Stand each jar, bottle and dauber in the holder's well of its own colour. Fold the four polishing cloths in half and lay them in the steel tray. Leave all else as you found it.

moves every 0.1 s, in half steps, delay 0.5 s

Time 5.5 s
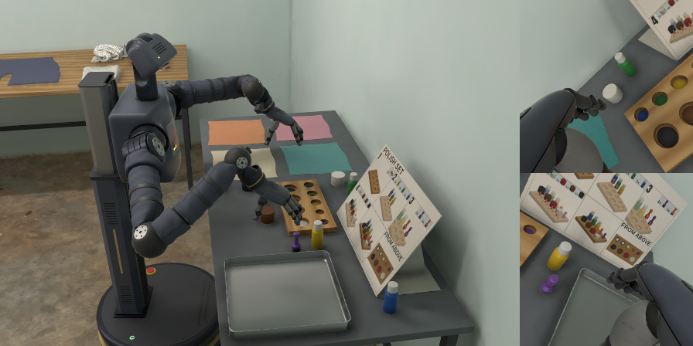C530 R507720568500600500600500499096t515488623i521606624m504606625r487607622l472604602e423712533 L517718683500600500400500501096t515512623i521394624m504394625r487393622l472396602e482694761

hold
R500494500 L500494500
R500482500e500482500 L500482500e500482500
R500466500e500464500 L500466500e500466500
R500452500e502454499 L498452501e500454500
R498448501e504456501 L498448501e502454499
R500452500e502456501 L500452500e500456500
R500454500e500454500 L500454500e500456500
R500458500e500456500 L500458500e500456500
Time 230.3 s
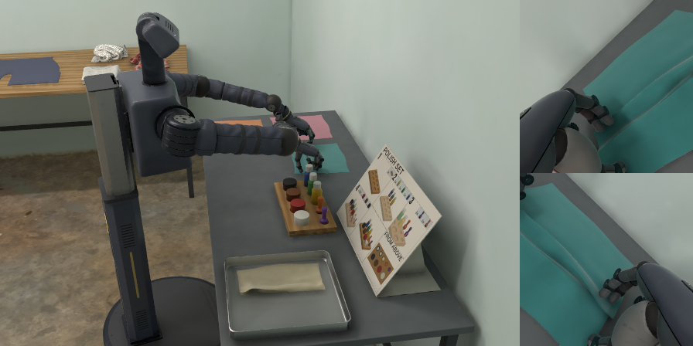C530 R543761710509600501596491525046t514516624i524577626m506578626r490540566l479539559e514689627 L540760761509600501400509499046t515484624i523423625m506424625r490460566l479461559e434697771

hold
R500508500 L500504502
R496508499 L494504501
R490508499t503499501 L488506500
R486508498 L484506498
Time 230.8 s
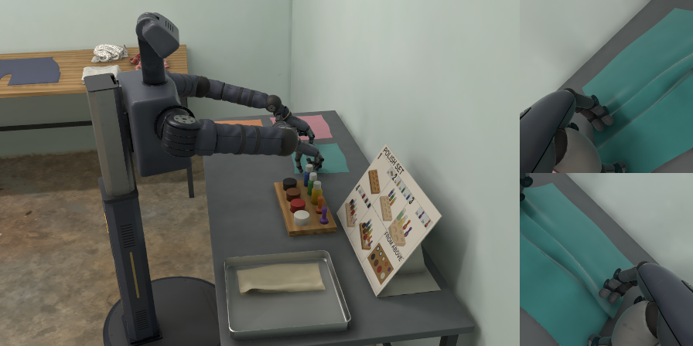C530 R543761710509600501596491525046t514517624i524577626m506578626r490540566l479539559e514689627 L540761761508600501400508499047t515484624i523423625m506422626r490460566l479461559e435697771

R484508498t503496501 L482506500
R484510500t503493501 L480506499t500505501
R484510500t503491501 L480506499t500506501
R480510499t503488501 L480508499t501507501
R480510499t503487501 L482508500t501509501
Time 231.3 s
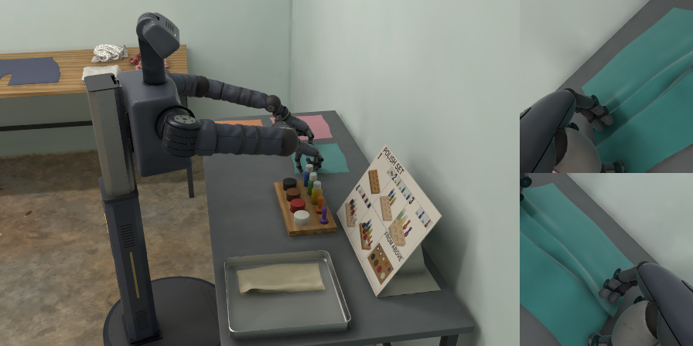C530 R542761710509600501596491525043t514520624i524577626m506578626r490540566l479539559e514689626 L539761761509600501400509499043t515480624i523423625m506422626r490460566l479461559e433697772

R482510500t502485501 L482508500t501510501
R480510499t502484501 L480508499t501511501
R480510499t501483501 L478508499t501512501
R480510499t501482500 L478508499t501513501
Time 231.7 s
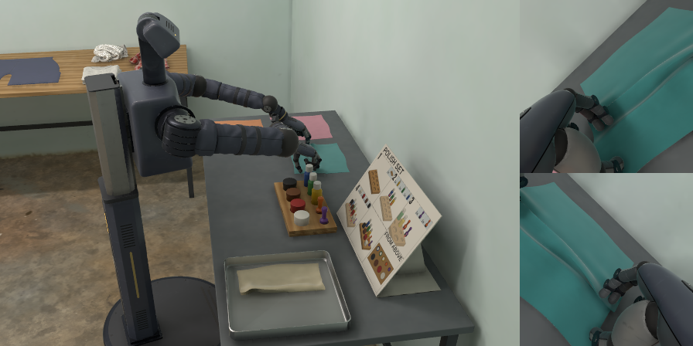C530 R540761710509600501596491525039t515524624i524577626m506578626r490540566l479539559e514689626 L535761760509600501400509499041t514479624i523423625m506422626r490460566l479461559e429697773

R480512499t501482500 L480510499t501513501
R482512498t500482500 L484510500t501513501
L488510500t501513500
Rt500484500 Lt502514500
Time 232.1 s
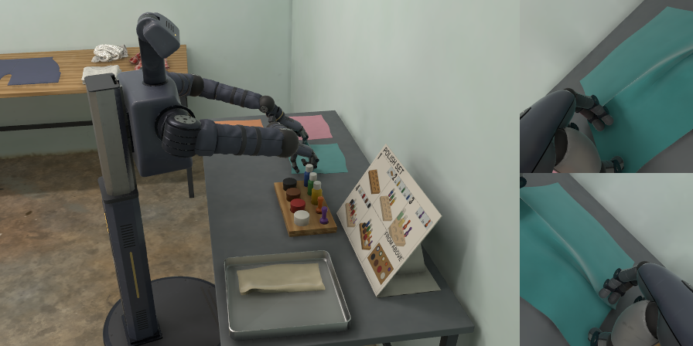C530 R538761709510600501596490525041t516522624i524577626m506578626r490540566l479539559e514690626 L532761760509600501400509499042t515479624i523423625m506422626r490460566l479461559e426697774

Rt499484500
hold
hold
hold
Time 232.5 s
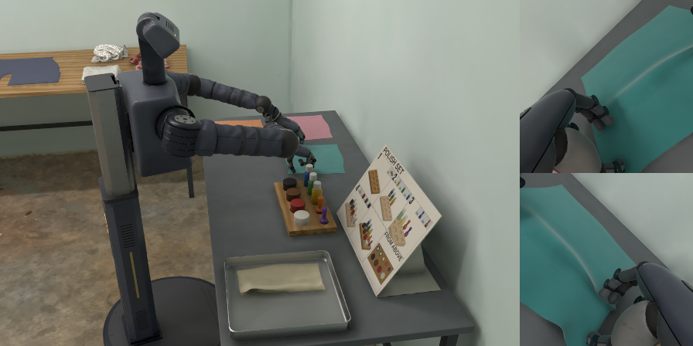C530 R535761709510600501596490525045t516518624i524577626m506578626r490540566l479539559e514690625 L529761760509600501400509499044t515482625i523423625m506422626r490460566l479461559e424697775

R490508499501500494500t498484501 L494508501501500494500
R486506498503500480500 L490506501500500484500
R482508498506498471500 L488506500501500478500
R482512498506498469500t498486500 L488508500501500478500
R482516496505498476500t498486500 L488510500500500484500
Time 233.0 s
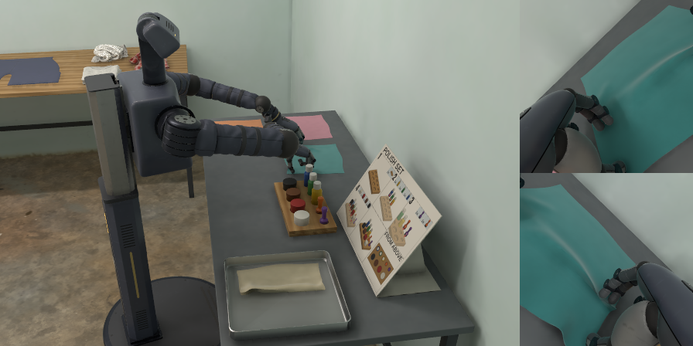C530 R535761709509600501596491525047t516516624i524577626m506578626r490540566l479539559e514690625 L529761760509600501400509499047t515484624i523423625m506422626r490460566l479461559e424697775

R485518494 L486514500
R485520492 L484516500498500498500
R485518492498500500500t499482499 L484514500
R481518491 L482514500
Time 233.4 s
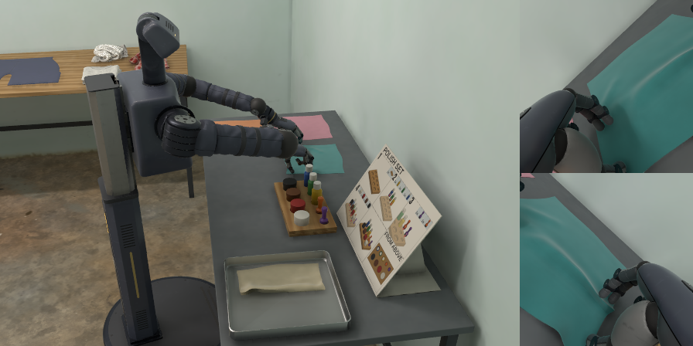C530 R534759709527596506593472524047t515516625i524577626m506578626r490540566l479539559e514691626 L528760760523597502403523500047t515484624i523423625m506422626r490460566l479461559e418699776

R481516491t498478499 L482514500t502515501
R481516493t498477500 L480514499t502516501
R481516493t497476500 L480514499
R481516493t497476500 L482514500t501518501
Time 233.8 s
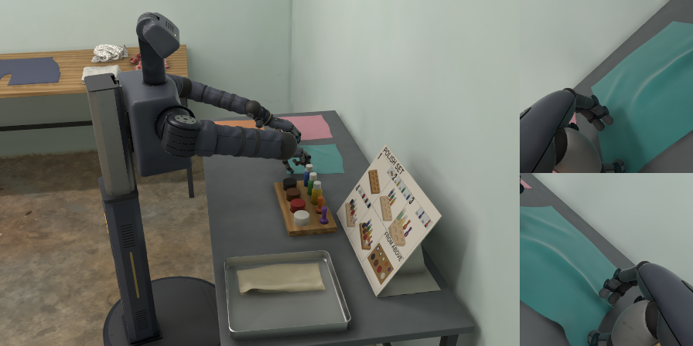C530 R532760708532595507591467524041t516522624i524577626m506578626r490540566l479539559e513693626 L526760759527596501404527500044t515481624i523423625m506422626r490460566l479461559e415700777

R481516491t497475500 L482516500t501518501
R485516494 L484516500t501519501
Rt497476500 Lt501520500
R490516497 Lt501521500
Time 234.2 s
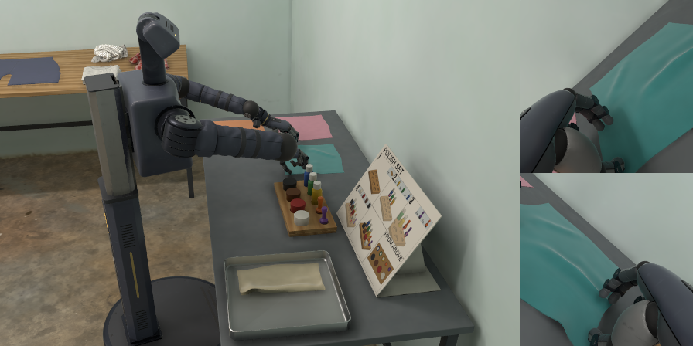C530 R530760707532594507591467524041t516522623i524577626m506578626r490540566l479539559e513693626 L524760759527596501404527500043t515480624i523423625m506422626r490460566l479461559e412700777

Rt497475499 Lt501521500
Rt498473499i500502500m500502500 Lt501522500
R492512499t497476500 L494512501t501525499i500498501m500499500
R496504501495500505500t498477500 L496504501501500504500t501526498i500498500
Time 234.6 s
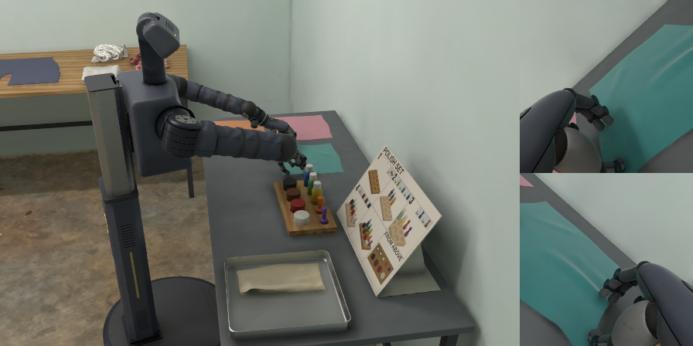C530 R529760707532594507591467523042t516521623i524577626m506578626r490540566l479539559e513694625 L522760759527596501404527500043t515480625i523423625m506422626r490460566l479461559e411700777

R503496506493502511500t498479499 L504498501503500506500i500499500
R513488512492502517500t499484499 L518490502503502506500m500499500
R527486512494502517500t500493499 L532486504501502508500t500509498
R543488510496502514500t500506501 L544488504501502510500t499495500
R550494506498502512500t501512502e504486499 L550496504500502512500t499484502
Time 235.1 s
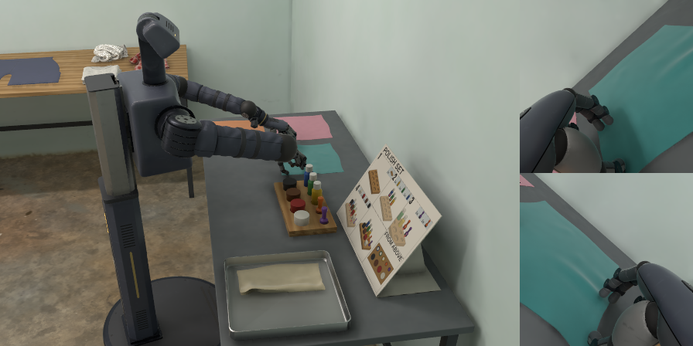C530 R528760707532595507592468524047t515517623i524579626m506579626r490540566l479539559e513693625 L522759759526596501404526500049t515485625i524421626m506422626r490460566l479461559e411699777

R550498504500502512500t501512502e504486499 L554498505498502512500t499483502
R550502504500502512500 L552500507498500512500t500488501
R548504504499500510500 L550502506498500512500
R540510505499500508500 L542510505499500510500
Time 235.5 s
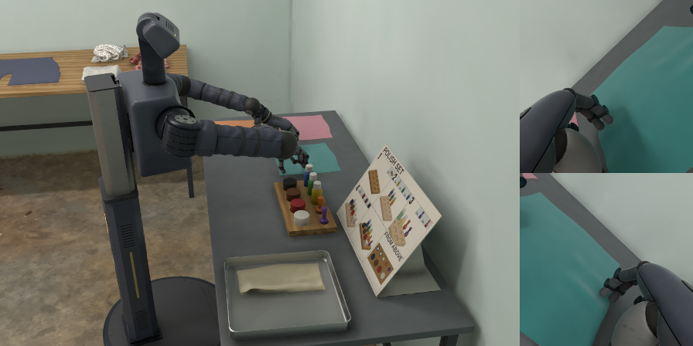C530 R532757709521598501595479524064t514501622i524579626m506580626r490540566l479539559e514691626 L526758759521598503402521501069t516505623i523421625m506421626r490460566l479461559e418698777

R528520504499500508500 L530520504499500508500
R516522502 L518522502
R508518501 L506518501
R502510500 L500512500
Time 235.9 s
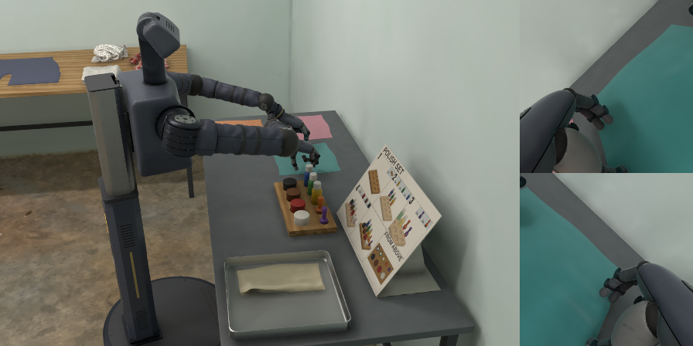C530 R542757710512599500597488522052t515513625i524579626m506580626r490540566l479539559e514689626 L537758761511599501401511502052t515487625i523421625m506421626r490460566l479461559e432696772

hold
Rt500501500 Lt500499500
R502508498500500500500t500501500
hold
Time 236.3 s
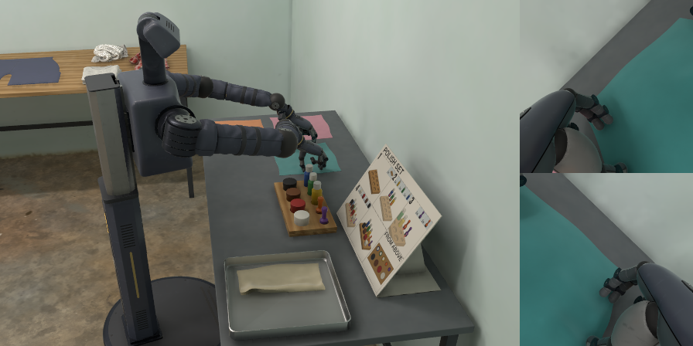C530 R548761711507600500597493522052t515513625i524579626m506580626r490540566l479539559e513691628 L543761761507600500400507502051t515487625i523421625m506421626r490460566l479461559e438698769

L500506502
R502504500t500502500 L500504502
R502498500 L500500502
R500494500 L498494502t500499499
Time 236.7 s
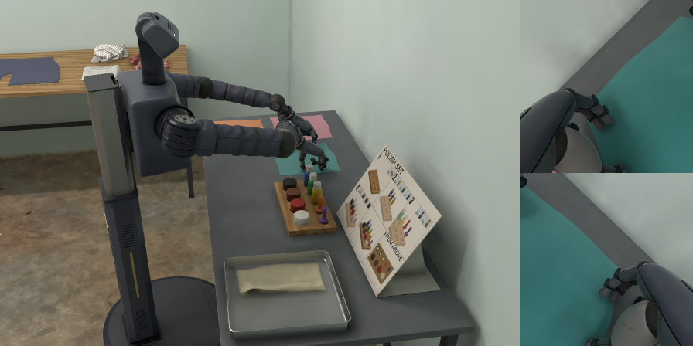C530 R548761711507600500597493522051t515514624i524579626m506580626r490540566l479539559e513691628 L543761761507600500400507502051t515486625i523421625m506421626r490460566l479461559e438698768

R500492502502498498500 L494490501500498498500
R498494504502494498500t500499500 L486492502500494498500
R496498501502494498500t500499500 L484498502500494498500t500501500
R496502501 L488502502
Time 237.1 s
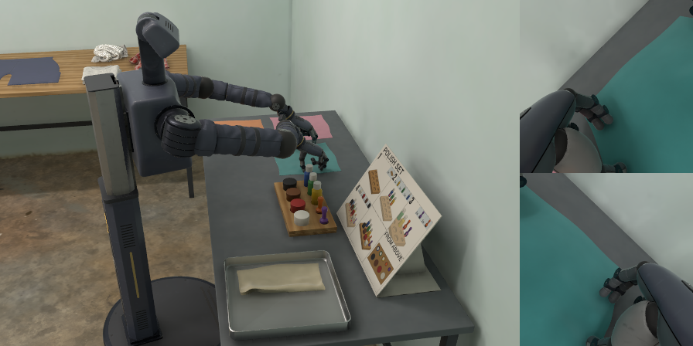C530 R548761711507600500597493523051t515514624i524579626m506580626r490540566l479539559e513691627 L543761761506600500400506502050t515486625i523421625m506421626r490460566l479461559e438698769

R498506502500498500500 L494504501500498500500t500501501
R498506502 L496506499
R498504500 L498506498
hold
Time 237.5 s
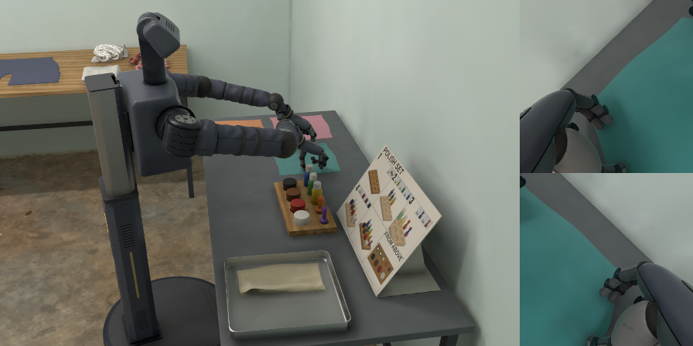C530 R547760711508600501596492525050t515515624i524579626m506580626r490540566l479539559e514691626 L540760762508600501400508499049t515485624i523421625m506421626r490460566l479461559e435697770

hold
L500500500
R500504500 L500502500
R502508500 L500504500
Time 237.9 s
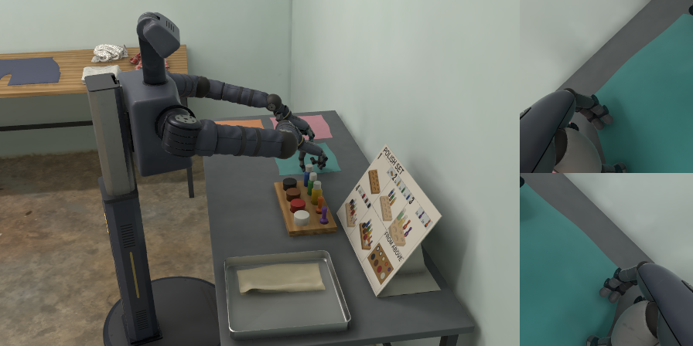C530 R547761711508600501596492526050t515515624i524579626m506580626r490540566l479539559e514691626 L540761762508600501400508498050t515486625i523421625m506421626r490460566l479461559e434698771

R500510500 L500506500
R500512498
hold
R502510498
L502508500
Rt501500500i500499500m500498500 Lt500499500i500501500m500501500
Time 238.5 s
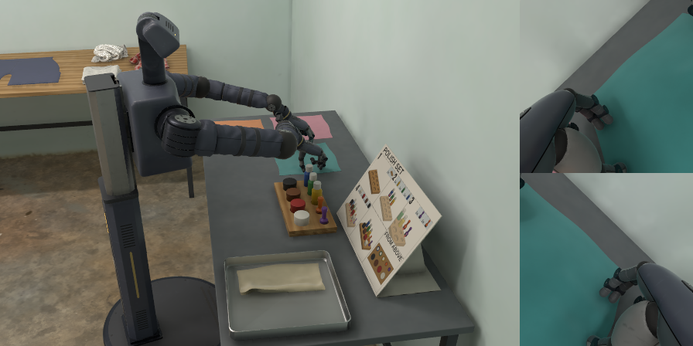C530 R547761712508600501596492526050t515514624i524579626m506580626r490540566l479539559e513691627 L539761762508600501400508498050t515486625i523421625m506421626r490460566l479461559e434698770

R504510499t501505500i500495500m500494500 L502508500t500495500i500505500m500505500
R508510501 L506508503
R510510501t500505500i500495500m500494500 L510508503i500505500m500505500
R512510500t500501500i500494500m500494500 L512508504t500499500i500505500m500505500
R516510500t501501500i500494500m500494500 L514508504i500505500m500505500
R516510500i500494500m500494500 L514508504t500498500i500505500m500505500
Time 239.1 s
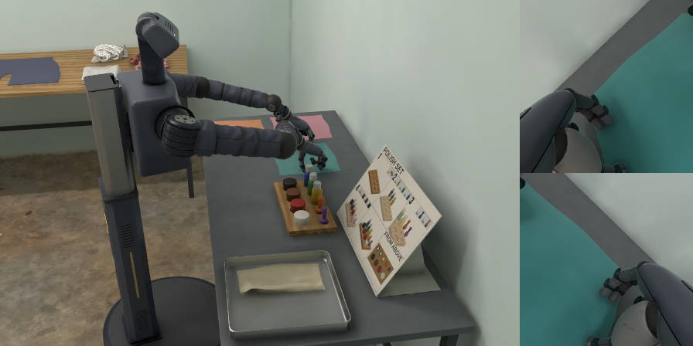C530 R547761712507600501596492526048t515515624i524578626m506577626r490540566l479539559e513692627 L540761762507600501400507498049t514486625i523422625m506422626r490460566l479461559e435698770

R516510500t500502500i500494500m500494500 L514506504t500498500i500505500m500505500
R516510500t500503500i500494500m500494500 L514508504t500498500i500505500m500505500
R516510500t500504500i500494500m500494500 L514506504i500505500m500506500
R516510500t500504500i500494499m500494499 L514506504t500498500i500505500m500506500
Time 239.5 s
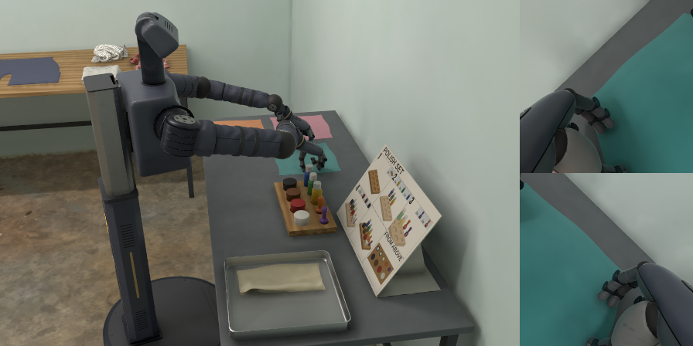C530 R548761712507600501596493526045t515510624i524570626m506569626r490540566l479539559e513692627 L541761762507600501400507498046t515490625i523429625m506429626r490460566l479461559e436698769

R516510500t500504500i500494499m500494499 L514508504t500498500i500505500m500506500
R516508500i500495500m500494500 L514508502i500505500m500506500
R516510500t500505500m500495500 L514506502t499497500i500505500m500506500
R516510500i500496500m500495500 L514506504t499496500i500505500m500506500
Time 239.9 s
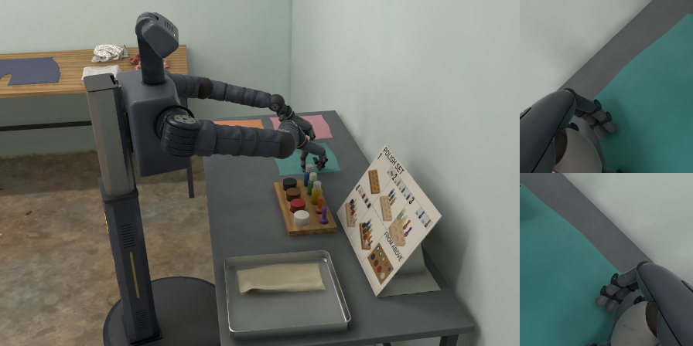C530 R550761712507600501596493526044t515504624i524563626m506562626r490540566l479539559e513692628 L543761762507600501400507498044t515495625i523435625m506435626r490460566l479461559e438698768

R516510500t500505500i500495500m500495500 L514506504i500505500m500506499
R516510500t499505500i500495500m500495500 L514506504t499496500i500505500m500506499
Ri500495500m500495500 Li500506500m500505500
R510508499t499505500i500495499 Li500506499m500505500
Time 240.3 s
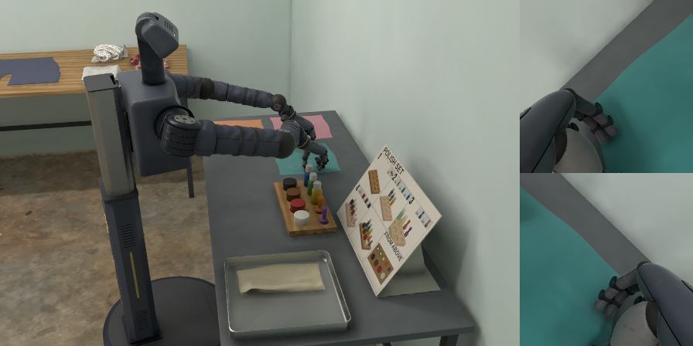C530 R552761713507600501596493526039t515502624i524556625m506555626r490540566l479539559e513692628 L545761762507600501400507498042t515499624i524442625m506443626r490460566l479461559e440698767

Rt499509500i499498499m500499499 L506506501t500495500m500501500
Rt500516500i498496498m499496497r500500498l500500499 Lt500486500i499504498m500503498r500500499l500500499
Rt500509500i499499500m500498499r499500500l501500500 Lt500478499i498506497m499506496r500500497l500500497
Rt500518499i499494498m500495498r500500498l500500498 Lt501472498i497508497m499510495
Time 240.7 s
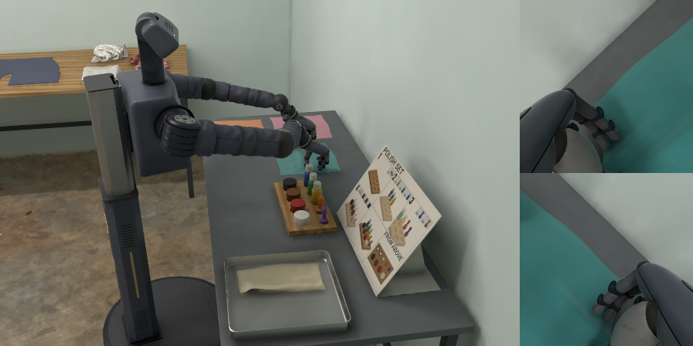C530 R554761713507600501596493526034t516501624i524551626m506548626r490540566l479539559e512692629 L546761763507600501400507498035t515499624i524447626m506450625r490460566l479461559e442698766

Rt500512500i501502501m500502501r500500501l500500501 Lt501475497i498508497r500500497l501499497
Rt501521499i499498499m500498499r500500499l500500499 Lt501482497r500500497l501499498
Rt501527497i498495498m499495498r500500497l500500498 Lt501489497m500501500l501499498
Rt502529495i497492496m499493496r500500497l501500497 Lt501488497r500500497l500500498
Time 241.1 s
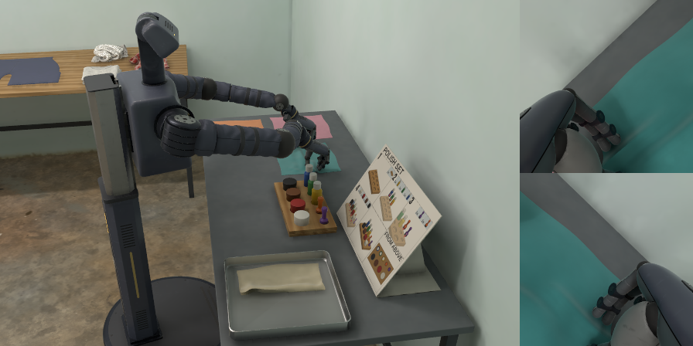C530 R554761713507600501596493526026t515505624i523547624m506545624r490540565l479539559e512692629 L547761763507600501400507498022t515492624i523454623m506455623r490460565l479461558e442698766

Rt501522495i498494497r500500497 Li498502499l500500498
Rr500500497l501501498 Lt500487497r500499497l500500498
Rt501514497l501501498 Ll500499498
Rt501514497i499495498r500501497l500500498 Li498504498r500499498
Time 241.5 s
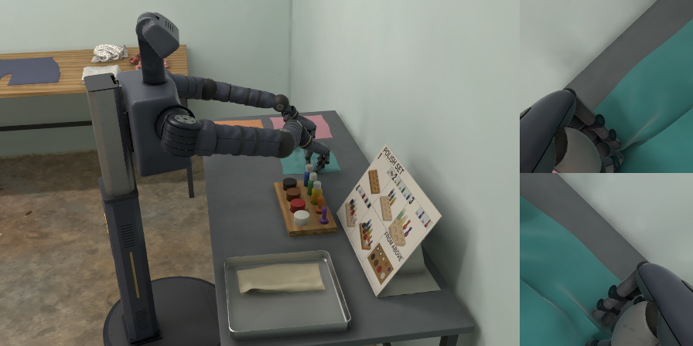C530 R554761713507600501596493526009t515519624i522544623m506542623r490540564l479539558e512692629 L547762763507600501400507498000t516474623i523459622m505461621r490460561l479460555e442698766

Rt501515496r500501497l500500498 Ll500499499
Rl500500498 Lr499499499l500499499
Rr500501498l500501498
Lr499499499
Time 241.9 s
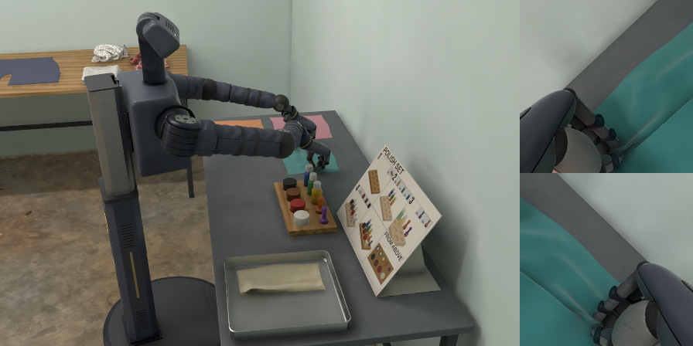C530 R554762713508600501596492526000t516528623i521543623m505541622r490540560l479540555e512692629 L547762763508600501400508498000t516472623i522458623m505461621r490459558l479459552e442698766

Rr499501499l500501499 Lr500499499
R502502500r499501499l500501499 L500500502
R500496500r500502499 L500494502
R500492500 L500490500
R498486500r500501500 L500484498
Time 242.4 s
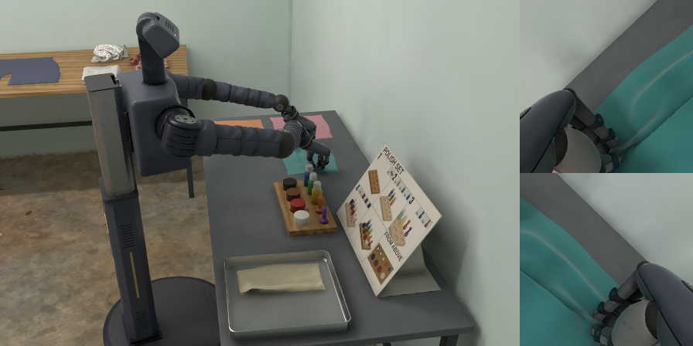C530 R554762713508600501596492526000t516528623i521543623m505541622r490542556l478541551e512692629 L547762763508600501400508498000t516472623i521457623m505461621r490458556l478458551e442698766

R498482500 L498482498502500498500
R498480500 L498480500
R498480500 L498482500
R498482500 L500480500
R498482500 L498480498
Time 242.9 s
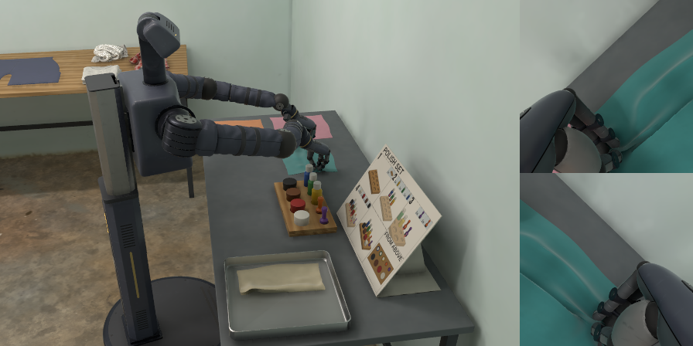C530 R554760713508600501596492526000t516529623i521543623m505541622r490543556l478542551e513691628 L547760763507600501400507498000t516471623i521457623m505461621r490457556l478458551e441698767

R496482499500502500500 L498480500
R496480499 L496482499500502500500
R498482500 L496482499
R498484498 L498484500
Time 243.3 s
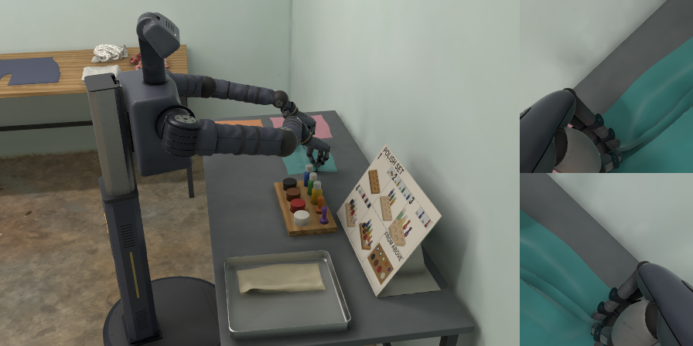C530 R554756713508600501596492526000t516529623i521543623m505541622r490543556l478542551e514689627 L547756763508600502400508498000t516471623i521457623m505461621r490457556l478458551e440696768

R498488498500500498500 L498488500
R498492500 L498492500
R498494500 L498494500500500498500
hold
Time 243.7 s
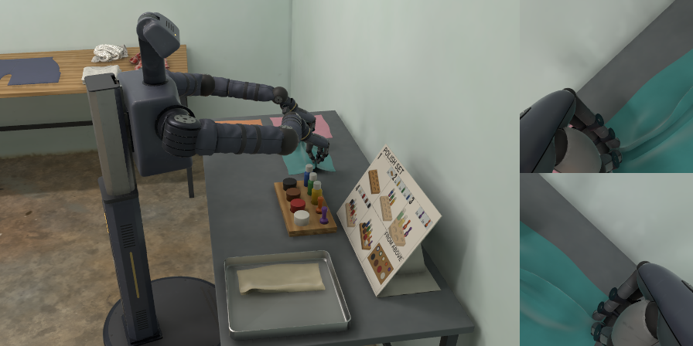C530 R553752713508600501596492525000t516529623i521543623m505541622r490543556l478542551e514688627 L546752763508600502400508499000t516471623i521457623m505461621r490457556l478458551e439695769

R500500500
hold
hold
hold
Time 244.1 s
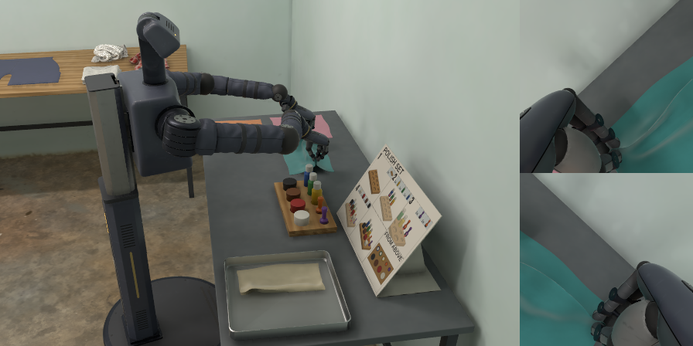C530 R553750712509600501596491525000t516529623i521543623m505541622r490543556l478542551e515687626 L546750763509600502400509499000t516471623i521457623m505461621r490457556l478458551e439694770

hold
R500492500 L500492500
R500482500 L500484500
R498472500e506478499 L500474500
R496466499 L498468498498500500500
R496458499500498498500 L496462498
R494456499 L496460499
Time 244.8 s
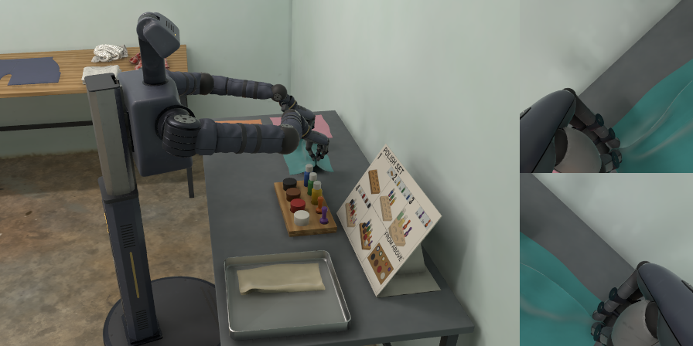C530 R553750712509600501596491525000t516529623i521543623m505541622r490543556l478542551e515687626 L546750763509600502400509499000t516471623i521457623m505461621r490457556l478458551e438694770

R494454497 L496458499
R492456497 L494458497500500498500
R490454499498502498500 L492458497e491478511
R488456498 L492458499
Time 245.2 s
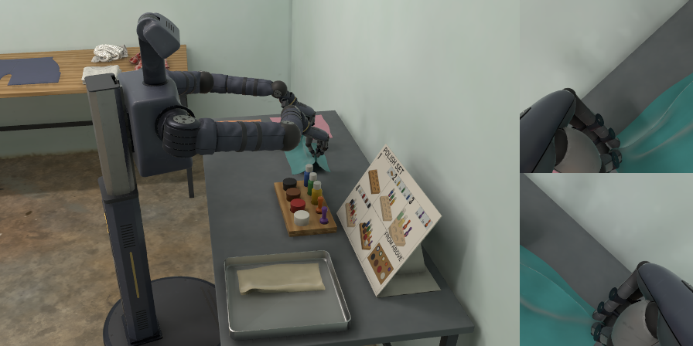C530 R553744713509600501596491525000t516529623i521543623m505541622r490543556l478542551e516682625 L546744762509600501400509499000t516471623i521457623m505461621r490457556l478458551e438692771

R484456498500502498500 L490458499
R482458496 L488460496500502498500
R480460495500502500500e503476494 L486460496500504498500
R478460495500504498500e502470500 L484462496
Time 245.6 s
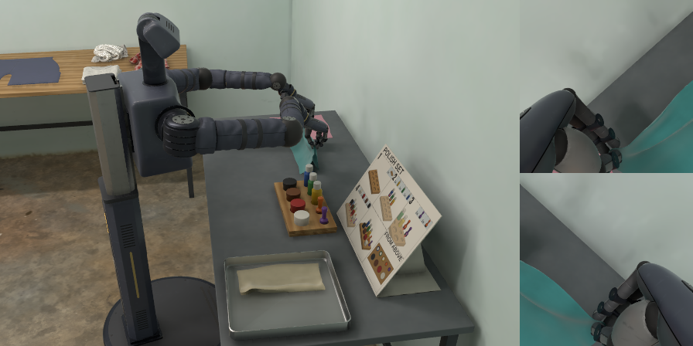C530 R551734712510599502596490526000t516529623i521543623m505541622r490543556l478542551e517678624 L545735762510599501401510499000t516471623i521457623m505461621r490457556l478458551e436688773

R475462493e502476496 L482460496498504498500
R473462492500504500500 L481462493
R473464490500504500500 L481464493500504500500
R469466490500504500500 L479466489500504500500
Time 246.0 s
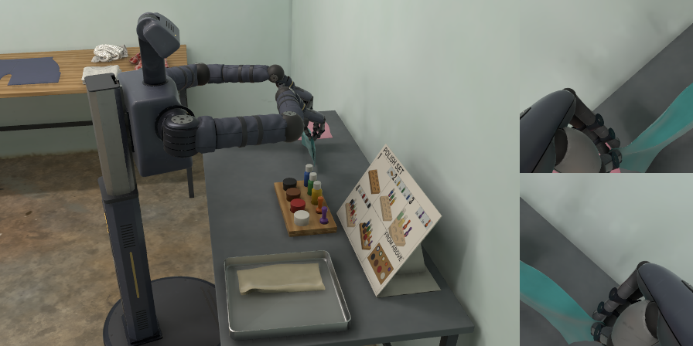C530 R548725712511599501596489525000t516529623i521543623m505541622r490543556l478542551e518673623 L543727762511599501401511499000t516471623i521457623m505461621r490457556l478458551e434684775

R469470488500504500500 L475466489500504500500
R467470488500504500500 L473468488500504500500
R465472487498504500500 L473470488500506500500
R463474487498506500500 L472472486500506500500
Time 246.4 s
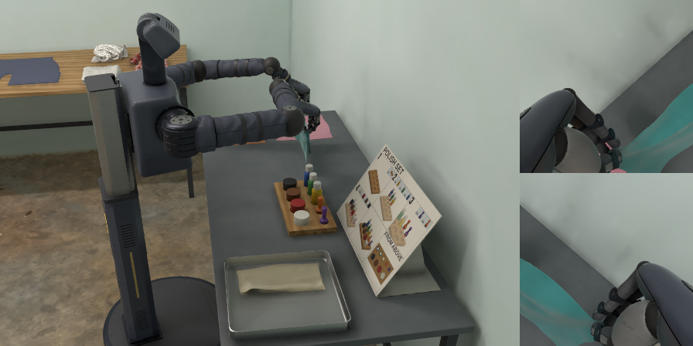C530 R543717710512599501597488522000t516529623i521543623m505541622r490543556l478542551e519668623 L539718761512599501401512502000t516471623i521457623m505461621r490457556l478458551e430682777

R464476485 L472474484500506500500
R464476485500504500500e500482500 L470474484e479484509
R464478483500506500500e498478504 L470474484500504498500
R464480485500506498500 L470476482500506498500
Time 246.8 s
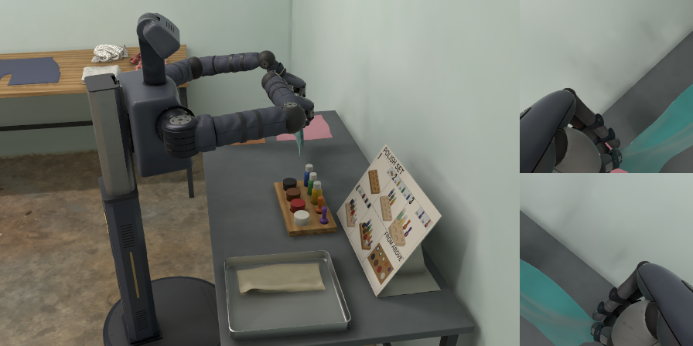C530 R536710707513599501597487519000t516529623i521543623m505541622r490543556l478542551e519665622 L534711758513599501401513505000t516471623i521457623m505461621r490457556l478458551e426680779

R465484487500504500500e498480502 L472480484498506500500
R471486488498504500500e496466501 L477484489
R479490491e496466499 L483488492500504502500
R487492494500502500500e496474499 L489492493
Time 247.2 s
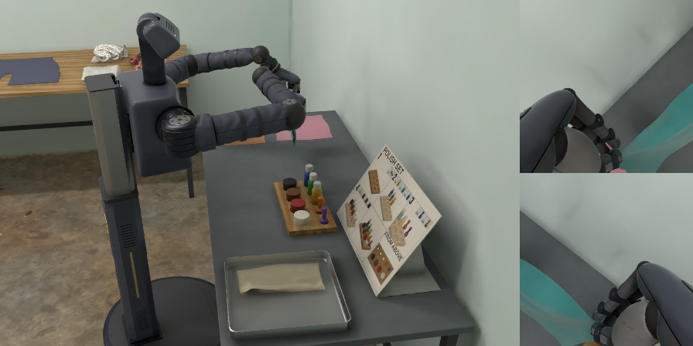C530 R528705704513599500598487515000t516529623i521543623m505541622r490543556l478542551e518662622 L527706755513599500401513508000t516471623i521457623m505461621r490457556l478458551e421677781

Re498486498
R498500498
L500500500
hold
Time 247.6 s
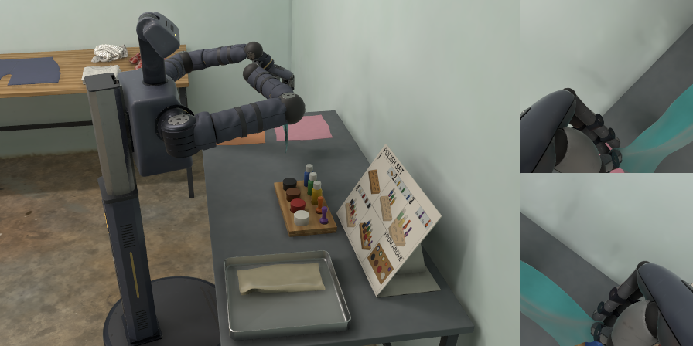C530 R521702701514599500598486512000t516529623i521543623m505541622r490543556l478542551e518656622 L522702752514599499402514512000t516471623i521457623m505461621r490457556l478458551e418676782

hold
hold
hold
hold
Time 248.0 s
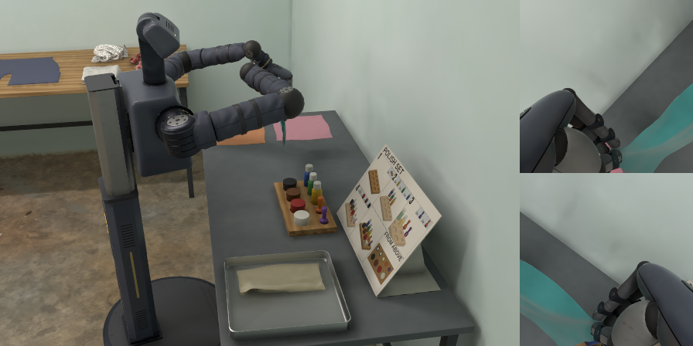C530 R520701701514599500598486512000t516529623i521543623m505541622r490543556l478542551e517655622 L521701751513599499402513513000t516471623i521457623m505461621r490457556l478458551e418675782

hold
hold
hold
L500500498500500498500
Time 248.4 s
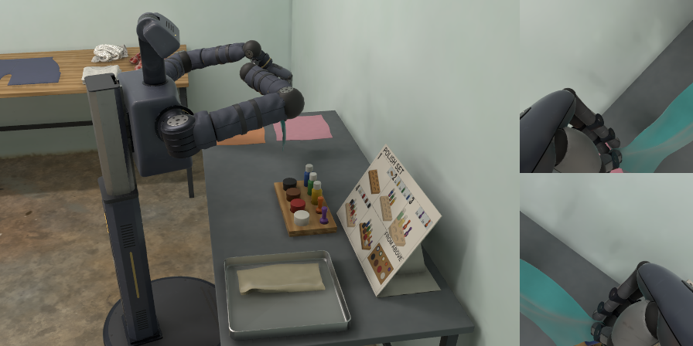C530 R520701701514599500598486512000t516529623i521543623m505541622r490543556l478542551e517655622 L521701751513599499402513513000t516471623i521457623m505461621r490457556l478458551e418675782

hold
hold
hold
hold
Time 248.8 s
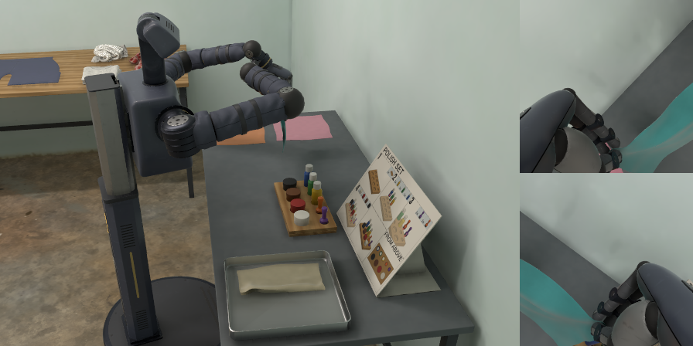C530 R520701701514599500598486512000t516529623i521543623m505541622r490543556l478542551e517655622 L521701752513599499402513513000t516471623i521457623m505461621r490457556l478458551e418675782

hold
B500500497
B500500491
B500500482
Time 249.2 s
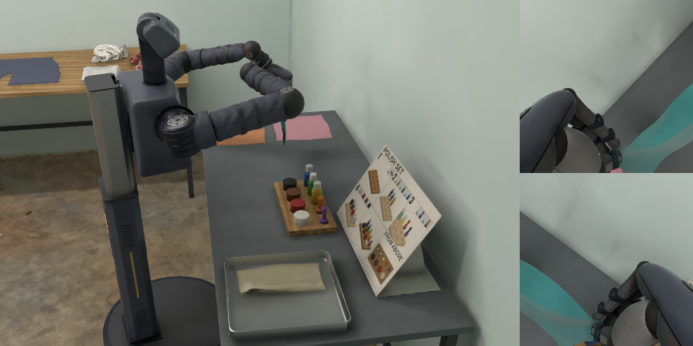C530 R520701701514599500598486512000t516529623i521543623m505541622r490543556l478542551e517655622 L521701751514599499402514513000t516471623i521457623m505461621r490457556l478458551e417676782

B500500474
B500500466
R502500496 B500500459
B500500452
